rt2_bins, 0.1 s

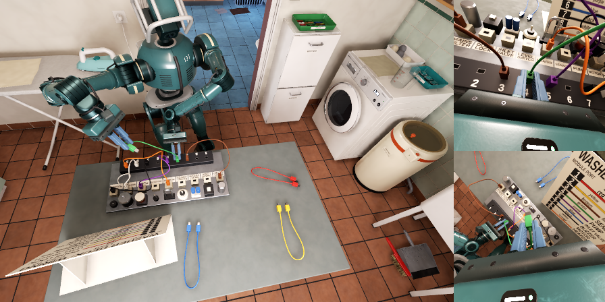R 513 -346 382, 34 28 -90, 62 -79 -1, 13. L 436 -176 64, 78 -32 -53, -38 -93 1, 13. Base. Camera 1022 -324 968, -45 35 -82, 53 84 6

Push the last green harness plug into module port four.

0 128 128 128 128 128 128 255 128 128 128 128 128 128 255 128 128 128
